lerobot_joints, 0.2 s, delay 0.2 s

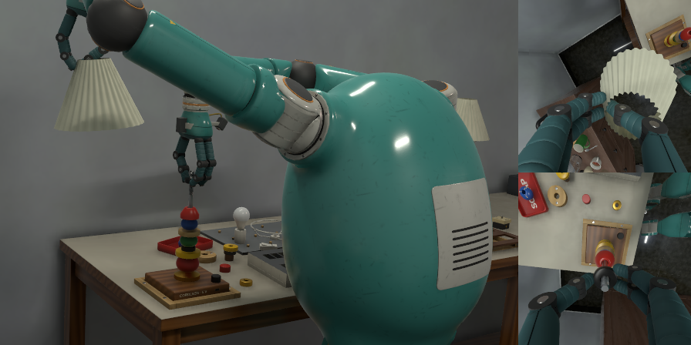R joints 108 12 -70 82 95 -93 -88, 371 149 258, 0 1 -100, -100 1 0, 23, tips 0 -21 145, 12 19 147, -12 18 146. L joints 133 96 -86 97 -74 115 -100, 391 424 502, 13 17 -98, -61 -76 -22, 0, tips 0 9 145, 12 -6 146, -12 -6 146. Torso joints 473. Base. Camera -885 1181 601, 70 -69 -19, -69 -72 7
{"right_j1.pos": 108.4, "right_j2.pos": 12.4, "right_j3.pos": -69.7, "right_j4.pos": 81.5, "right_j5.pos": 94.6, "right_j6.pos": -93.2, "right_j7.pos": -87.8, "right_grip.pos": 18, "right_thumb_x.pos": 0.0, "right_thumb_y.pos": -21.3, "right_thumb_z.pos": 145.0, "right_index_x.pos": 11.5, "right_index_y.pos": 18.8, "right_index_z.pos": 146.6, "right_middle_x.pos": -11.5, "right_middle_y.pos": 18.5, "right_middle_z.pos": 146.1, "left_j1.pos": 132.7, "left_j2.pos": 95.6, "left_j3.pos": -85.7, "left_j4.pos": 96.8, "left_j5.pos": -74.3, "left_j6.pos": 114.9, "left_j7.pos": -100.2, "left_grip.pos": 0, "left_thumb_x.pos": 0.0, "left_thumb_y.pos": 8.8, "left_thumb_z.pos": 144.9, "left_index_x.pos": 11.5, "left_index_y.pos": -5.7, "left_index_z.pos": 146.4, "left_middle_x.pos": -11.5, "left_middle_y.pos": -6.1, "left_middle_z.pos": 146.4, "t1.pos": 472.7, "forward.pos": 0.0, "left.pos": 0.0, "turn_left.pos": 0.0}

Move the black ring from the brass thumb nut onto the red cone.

{"right_j1.pos": 104.8, "right_j2.pos": 11.4, "right_j3.pos": -72.3, "right_j4.pos": 82.2, "right_j5.pos": 91.2, "right_j6.pos": -90.4, "right_j7.pos": -87.5, "right_grip.pos": 6, "right_thumb_x.pos": 0.0, "right_thumb_y.pos": -13.6, "right_thumb_z.pos": 142.7, "right_index_x.pos": 11.5, "right_index_y.pos": 12.0, "right_index_z.pos": 144.6, "right_middle_x.pos": -11.5, "right_middle_y.pos": 12.7, "right_middle_z.pos": 144.3, "left_j1.pos": 132.7, "left_j2.pos": 95.5, "left_j3.pos": -85.6, "left_j4.pos": 96.8, "left_j5.pos": -74.3, "left_j6.pos": 115.0, "left_j7.pos": -100.2, "left_grip.pos": 0, "left_thumb_x.pos": 0.0, "left_thumb_y.pos": 1.9, "left_thumb_z.pos": 141.6, "left_index_x.pos": 11.5, "left_index_y.pos": 1.0, "left_index_z.pos": 143.5, "left_middle_x.pos": -11.5, "left_middle_y.pos": -1.6, "left_middle_z.pos": 144.3, "t1.pos": 472.8, "forward.pos": -0.1, "left.pos": 0.0, "turn_left.pos": 0.0}
